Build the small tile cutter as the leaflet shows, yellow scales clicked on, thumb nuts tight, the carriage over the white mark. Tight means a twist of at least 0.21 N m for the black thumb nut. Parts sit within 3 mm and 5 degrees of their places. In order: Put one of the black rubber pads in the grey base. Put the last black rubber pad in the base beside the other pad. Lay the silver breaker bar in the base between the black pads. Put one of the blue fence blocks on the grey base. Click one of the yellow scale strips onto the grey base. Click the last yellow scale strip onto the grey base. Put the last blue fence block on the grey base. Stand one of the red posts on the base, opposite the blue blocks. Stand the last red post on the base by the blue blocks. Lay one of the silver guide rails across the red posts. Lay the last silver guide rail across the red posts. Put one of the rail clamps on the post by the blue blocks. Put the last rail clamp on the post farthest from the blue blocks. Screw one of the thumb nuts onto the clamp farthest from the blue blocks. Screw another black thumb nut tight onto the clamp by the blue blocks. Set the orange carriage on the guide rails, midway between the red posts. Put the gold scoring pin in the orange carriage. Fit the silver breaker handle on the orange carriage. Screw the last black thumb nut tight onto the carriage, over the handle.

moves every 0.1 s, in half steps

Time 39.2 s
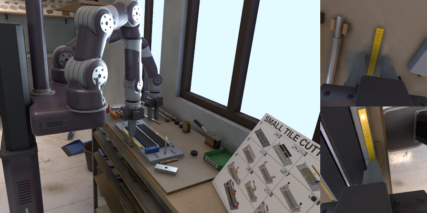C518 R475612490500600500413500451000e468487479 L495621563499600499424499435034e460505547

R498510499
R498514499
R498514499
R498514499
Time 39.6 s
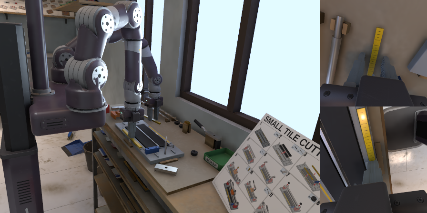C518 R475614490500600500413500451000e468488480 L495621563499600499424499435034e460505547

R498520499
R498522499
R500524500
hold
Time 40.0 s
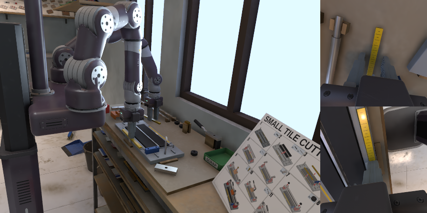C518 R475614490500600500413500451000e469489480 L495621563499600499424499435034e461505547

hold
hold
L502498501500500500466
hold
hold
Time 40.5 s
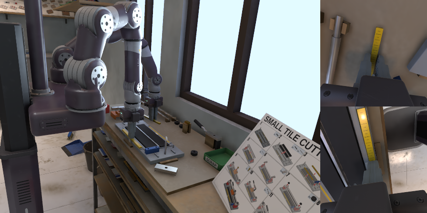C518 R475614490500600500413500451000e469489480 L495621563499600500424499435011e460505547

hold
R500516500
R500502500
R502482497500498500500 L502488497
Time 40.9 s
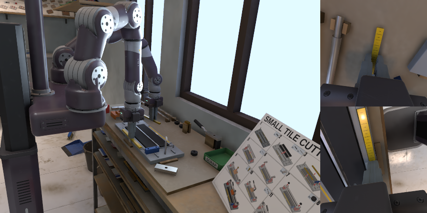C518 R475614490500600500413499451000e468488480 L495621563499600499424499435011e460505547

R506460494500494500500 L500470491
R517446482501486498500 L502456471500502500500
R535446467501474498500 L508452442500506500500
R548452456500466500500e513464441 L515456417500508500500
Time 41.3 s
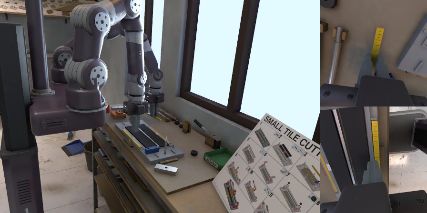C518 R480603485500600500420500440000e468480472 L497612555499600500422500437011e459499542

R557460452499462502500e516472443 L520462401500508500500
R558468450498460499500 L521470395499508502500
R558472450498460499500 L522474393499508502500
R555474451498460499500 L521480390498508499500
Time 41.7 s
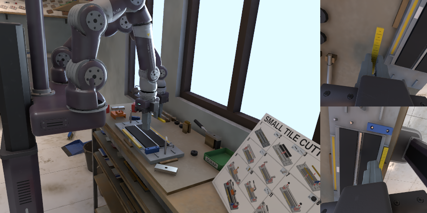C518 R492597475499600501440500420000e472475460 L502606533499600501419499442011e460494528

R557476452498460499500 L521482390498510499500
R557480452498460499500 L521484390498510499500
R557480452498462499500 L521486395498508499500
R551484455498464499500 L518488404498508499500
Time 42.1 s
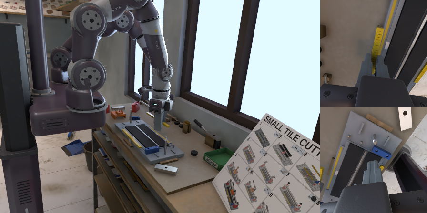C518 R504593466499600501465500406000e475474453 L506603511499600501415500447011e460493515

R545486461499468497500 L513490420497506501500
R533490470498476496500 L510494441497504501500
R522492482497484498500 L506496465498504499500
R509494492498492499500 L501498482
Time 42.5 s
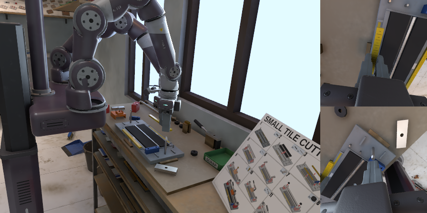C518 R511591460500600500480500402000e478474449 L509602501499600500413499450011e461494508

R502496497
R498498499
hold
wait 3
R496498502
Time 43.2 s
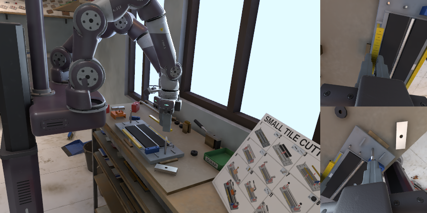C518 R511591460500600500480500402000e478473449 L509602500499600500413499450011e461494507

hold
hold
hold
L496522502
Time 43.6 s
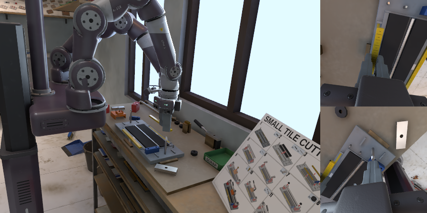C518 R511591460500600500480500402000e478473449 L509602500499600500413500450011e461494507

L496544502
L498556503
L497552501
L497540501
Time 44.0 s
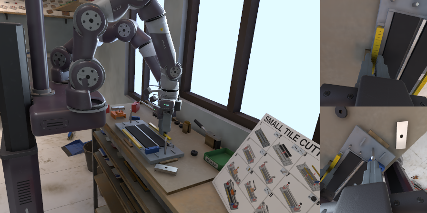C518 R511591460500600500480500402000e478473449 L509614500499600500413499450011e465502507

L497522501
L497508501
hold
L497500501500500500500
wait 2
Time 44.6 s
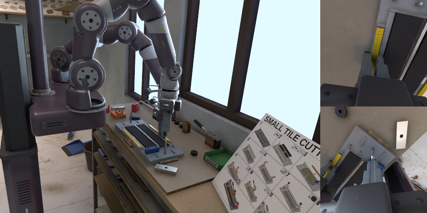C518 R511591460500600500480500402000e478473449 L509615500499600500413499450011e465504507

L497500501500500500510
L497500501500500500505
hold
L496492500
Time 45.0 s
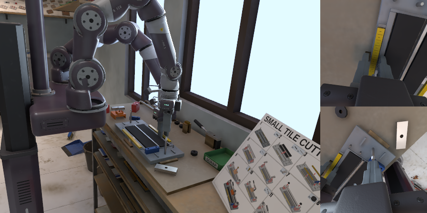C518 R511591460500600500480500402000e478473449 L509615501499600500413499450021e466504507

L493484505
L478484531
L467490555
L473496544
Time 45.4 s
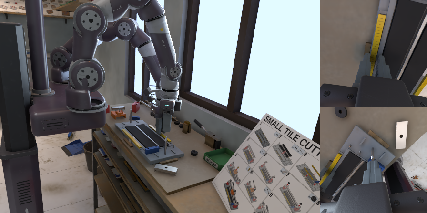C518 R511591460500600500480500402000e478473449 L505613506499600500413499450016e464500510

hold
L496498502
hold
hold
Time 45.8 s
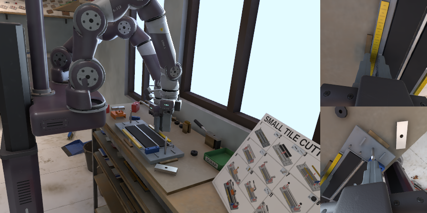C518 R511591460500600500480500402000e478473449 L504613508499600500413499450016e463499512

hold
L497498501500500500484
hold
hold
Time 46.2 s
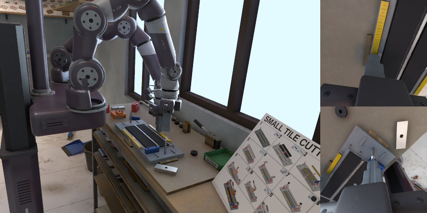C518 R511591460500600500480500402000e478473449 L504613508499600500413499450000e463499512

hold
L499500502
L499506502
L497512501
L497514501
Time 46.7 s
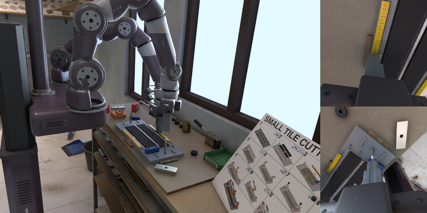C518 R511591460500600500480500402000e478473449 L504615508499600500413499450000e464500512

L498512499
L497516501
L497520501
L497524501
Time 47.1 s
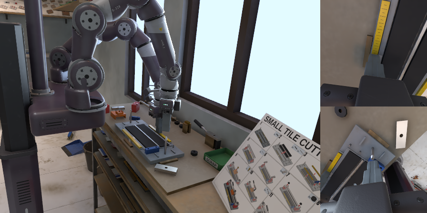C518 R510591460500600500480500402000e478474449 L504615508499600500413499450000e464501512

L499524502
hold
hold
hold
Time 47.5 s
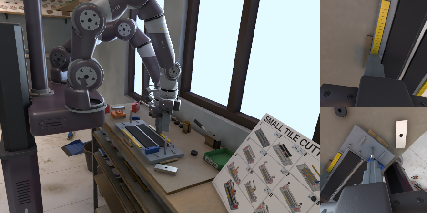C518 R510591460500600500480500402000e478474449 L504615508499600500413499450000e464501512

R502500501500498500538 L497510501
L497492501
L494470503
R497496501 L487448511
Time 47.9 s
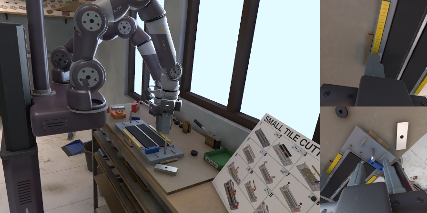C518 R511591460500600500481500402038e478474449 L504611509499600500413499450000e463499512

L464440530501498498500
R493498505 L442442550500496500500
R489502524 L428450565500494500500
R481504546 L422460573499494502500
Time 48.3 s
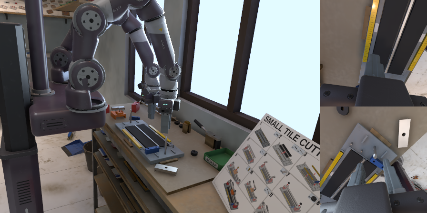C518 R510591463500600500481500402038e478474450 L492600519500600500415500447000e454486517

R471506571 L420468576499494502500
R463508589 L416474579502494501500
R459508601 L414478578502494501500
R457508604 L414480578501494503500
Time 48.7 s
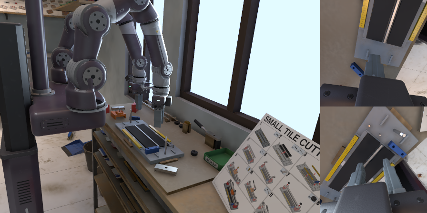C518 R502593482500600499481499402038e475475460 L475595535500600499417500444000e443477527

R457510604502500501500 L414484578501494503500
R457512604 L414486578502494501500
R457512604 L414488578502494501500
R457510604 L413488580503494502500
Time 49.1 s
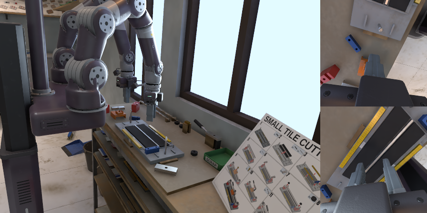C518 R494596503500600499481499402038e472479473 L457592551501600499420500440000e432472536

R457510604 L413490580502494504500
R457510604 L414492578502494504500
R459510605 L414494578502494501500
R460510604 L414494578502494501500
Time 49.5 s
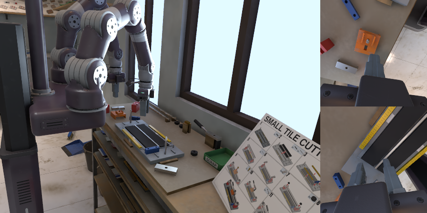C518 R485598525500600499481499402038e467486486 L440591567501600498422500437000e421470544

R460510604 L413494577502494504500
R458510603 L416496574502494504500
R459510601 L426500566
R461510597 L439502555502496504500
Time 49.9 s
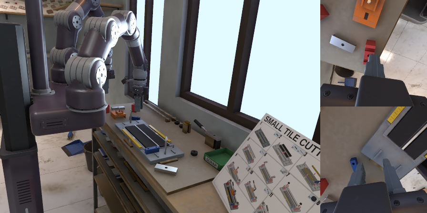C518 R476600547500600499481499402038e462495497 L424591581501600498425499434000e412471552

R467510587 L456502537
R470508573 L475502520
R479504550 L489502507502500501500
R489502528 L495500502
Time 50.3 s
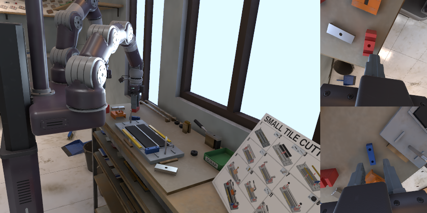C518 R471602560500600499481499402038e458504505 L419592585500600499425499434000e409472556

R496500511
hold
hold
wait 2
L500498496
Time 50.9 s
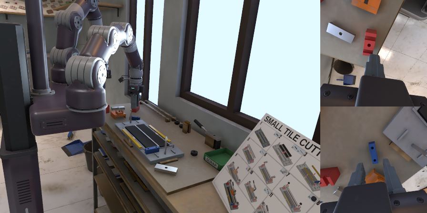C518 R471602561500600500481500402038e458506506 L419592586500600499425499434000e409472556

R500498496 L501498494
R501498494
hold
hold
hold
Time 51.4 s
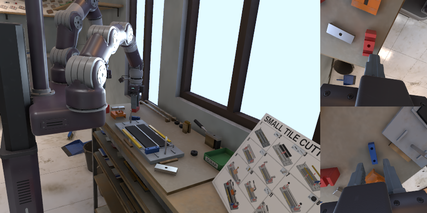C518 R471602561500600500481500402038e458505506 L419592585500600499425499434000e409472555

R499520497 L505512503500500500540
R501542498 L511524509500498500540
R501556498 L513524510500498500540
R500556500 L508516507500500500513
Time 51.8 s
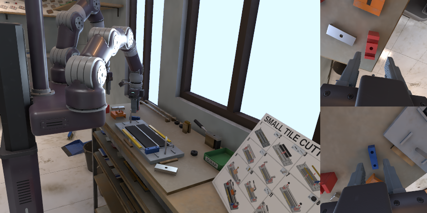C518 R471609561500600499481499402038e459511508 L421596587499600499426499433050e411475559

R499550497
R499538497 L499500497
R498520496
hold
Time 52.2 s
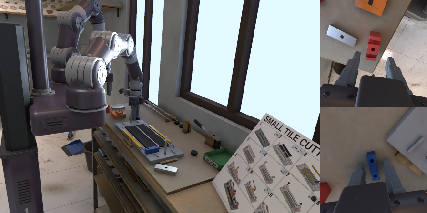C518 R471618561500600499481499402038e459517509 L421597587499600499426499433052e412476560

hold
hold
R501498498500500500462
hold
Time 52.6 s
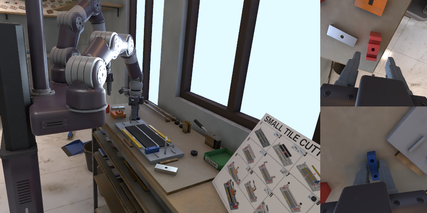C518 R471618561500600499481499402015e459517509 L421597587499600499426499433052e412476560

hold
hold
R500486496
R500470491
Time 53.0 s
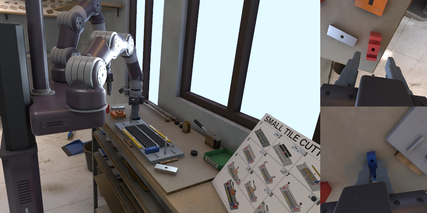C518 R471616561500600500481500402015e459516509 L421597587499600499426499433052e412476560

R510456474500496500500 L499512497
R524454449500488500500 L499536497
R537458427500482500500 L498562499
R544468410498480499500 L500580500
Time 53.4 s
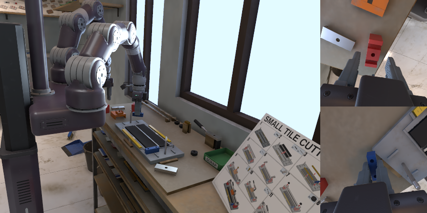C518 R477608550500600501490501401015e462504503 L421606588499600498425498433052e413481565

R547476400497478501500 L500580500
R549482397497478501500 L499568497
R550486395498478499500 L498536496
R550490395498476499500 L498496496
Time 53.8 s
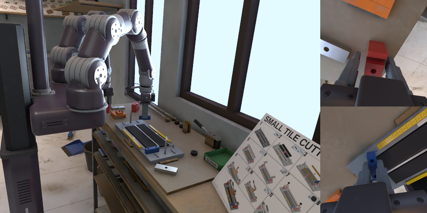C518 R487605530500600501506501400015e468494492 L421618588499600498426498433052e416492573

R549492394498476499500 L499476497
R550494395498476499500 L499478497
R550498395498476499500 L499488497
R552498396498476499500
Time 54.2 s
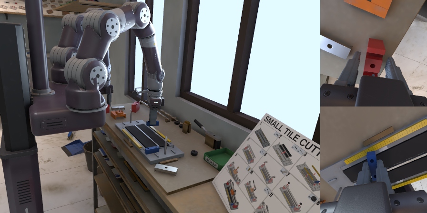C518 R498604508499600501523501403015e475488481 L421614587499600499426499433052e416489571

R550500395497478498500
R550500395497478498500
R549500397498478499500
R547502400498478499500
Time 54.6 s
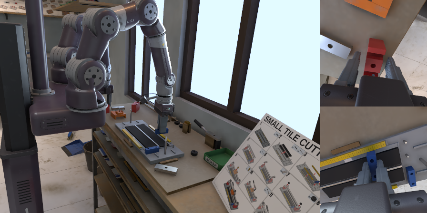C518 R509604488500600501538501408015e483485469 L421614588499600499426499433052e415489571

R543502412498480499500
R535504423498482499500
R526502441498486499500
R516500463498492499500
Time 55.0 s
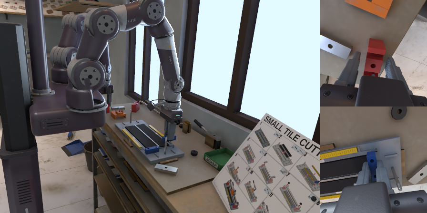C518 R516605474500600501548501413015e488485460 L421614587499600499426499433052e415489571

R508500482
R504500493498498499500
hold
hold
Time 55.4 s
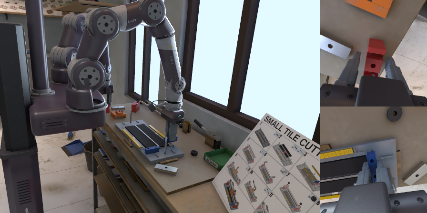C518 R516605473500600500549500413015e489486459 L421614588499600499426499433052e416489571

hold
L499498497500500500460
L499498497500500500460
R499498497 L498498499501500498463
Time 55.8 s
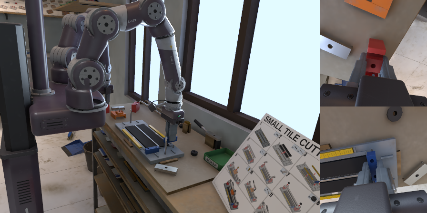C518 R516605473500600500550500413015e489486459 L421614587499600499426499433029e416489571

hold
R498506499 L499488497500498500500
R498522499 L503470495
R498530499 L513452485500490500500
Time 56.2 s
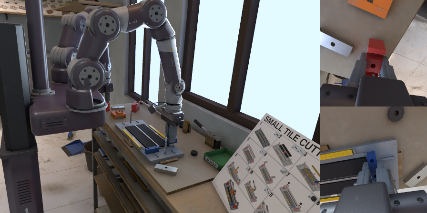C518 R516608473500600500549500413015e490487460 L422610587500600499427499432029e415487570

R499524497 L527440465500476500500
R499518497 L542438446500462500500
R499520497 L555442432500452500500
R498518499 L563450425498446499500
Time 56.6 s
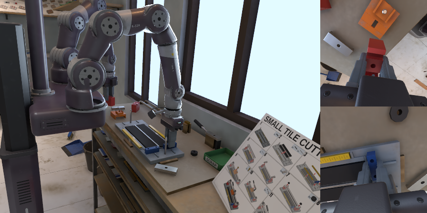C518 R516613473500600500549500413015e493491461 L431598576499600501449500414029e418476557

R498508499 L567458423498444499500
L568464421498442499500
L567468418497440498500
L568470417498440496500
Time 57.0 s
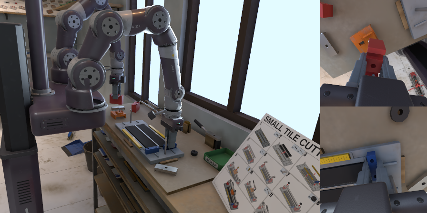C518 R516613473500600500550500413015e493492462 L446591561499600501489501401029e423471543

L570474418498440496500
L567478418497442498500
L566480420497442498500
L561486429498448499500
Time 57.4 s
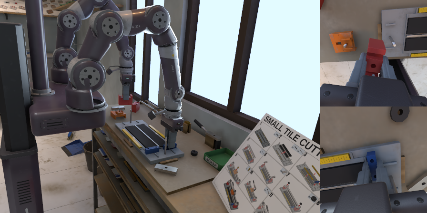C518 R516613473500600500549500413015e493492462 L460587545499600501531502405029e428469532

L551492439498456499500
L536498456497468498500
L522502473497480498500
L508504486498490499500
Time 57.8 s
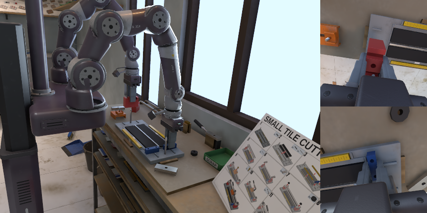C518 R516613473500600500549500413015e493492462 L467587537499600500549501413029e432470528

hold
hold
L500498500
hold
R498502499500500500513
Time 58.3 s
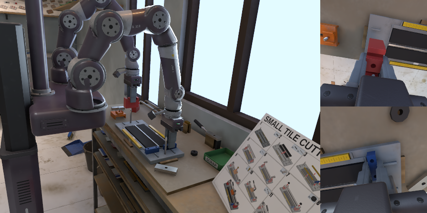C518 R516613473500600500549500413015e493492462 L467587537499600500550500413029e432470527

hold
hold
hold
R498484499 L498504499
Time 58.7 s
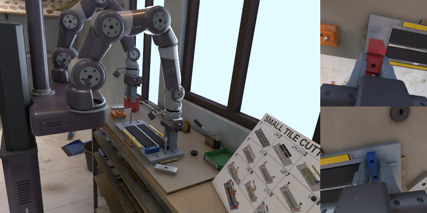C518 R516614473500600500549500413028e493492462 L467587537499600500550501413029e432470527

R498460499 L497514501
R500434491500502500500 L497520501
R500416475500504500500 L497518501
R503412454500508500500 L498522499
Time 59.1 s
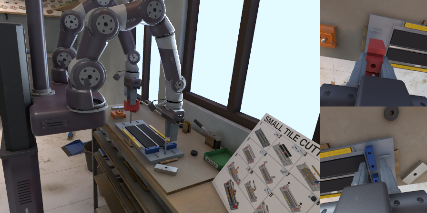C518 R517602471501600500548500413028e488483457 L467591537499600500550501413029e435472528

R505422427500514500500 L498532499
R508440408499518502500 L498542499
R509458395499522502500 L498546499
R509474390497522501500 L500546500e538530510
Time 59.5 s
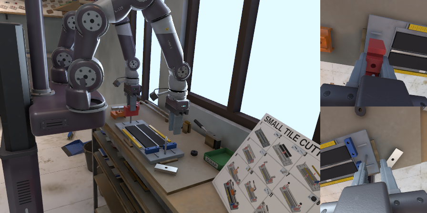C518 R519589453500600501538501407028e481474445 L467599537499600500550501413029e441478530

R508486385497522501500e497494445 L497546501e536534509
R508496385497522501500 L497538501e528530507
R507504387497522501500 L498524499e516522504
R506508396497522501500 L500512500e510510503
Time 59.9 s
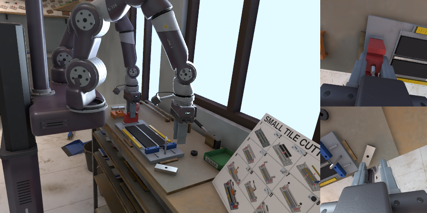C518 R521588430500600501523501403028e482474433 L467608537499600500550500413029e447484531

R504512408497520501500 L498510499e508508502
R503512430497514501500 L497508501
R502510455497508501500
R499506477
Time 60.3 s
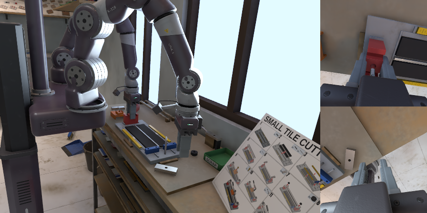C518 R522590415500600501513501401028e484476425 L467609537499600500550500413029e448485532

R498502492498502499500
hold
hold
hold
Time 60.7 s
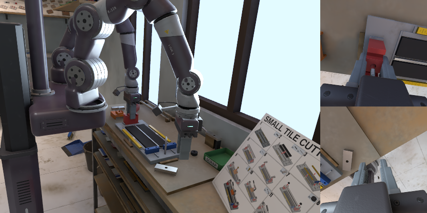C518 R522591414500600501512501401028e485477425 L467609537499600500550500413029e448485532

hold
hold
R497498505
hold
